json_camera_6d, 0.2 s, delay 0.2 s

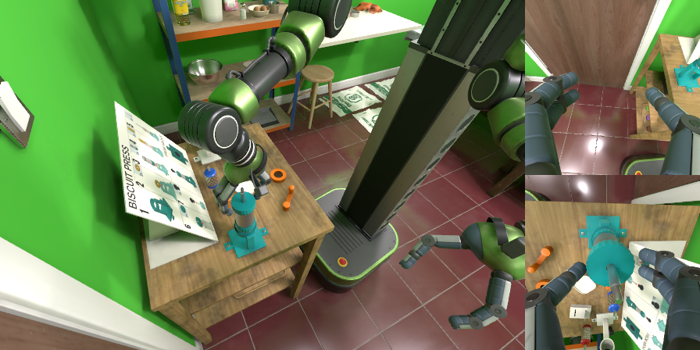R -47 60 562, -11 70 71, -85 30 -44, 64, tips 0 -41 145, 12 40 146, -12 40 147. L 283 188 396, -74 64 20, -43 -68 59, 82, tips 0 50 146, 12 -49 147, -12 -49 147. Base. Camera 662, 1 -66 -76
{"right": {"position": [-0.047, 0.060, 0.562], "rotation": [0.522, 0.646, -0.557, -0.845, 0.305, -0.438], "gripper": 0.064, "thumb": [0.000, -0.041, 0.145], "index": [0.012, 0.040, 0.146], "middle": [-0.012, 0.040, 0.147]}, "left": {"position": [0.283, 0.188, 0.396], "rotation": [-0.509, -0.352, -0.786, -0.433, -0.684, 0.587], "gripper": 0.082, "thumb": [0.000, 0.050, 0.146], "index": [0.012, -0.049, 0.147], "middle": [-0.012, -0.049, 0.147]}, "base": [0.000, 0.000, 0.000]}

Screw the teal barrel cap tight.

{"right": {"position": [-0.046, 0.059, 0.562], "rotation": [0.998, -0.042, 0.049, 0.065, 0.679, -0.732], "gripper": 0.064, "thumb": [0.000, -0.041, 0.145], "index": [0.012, 0.039, 0.146], "middle": [-0.012, 0.040, 0.147]}, "left": {"position": [0.282, 0.188, 0.396], "rotation": [-0.510, -0.352, -0.785, -0.433, -0.683, 0.588], "gripper": 0.082, "thumb": [0.000, 0.050, 0.146], "index": [0.012, -0.049, 0.147], "middle": [-0.012, -0.049, 0.147]}, "base": [0.000, 0.000, 0.000]}
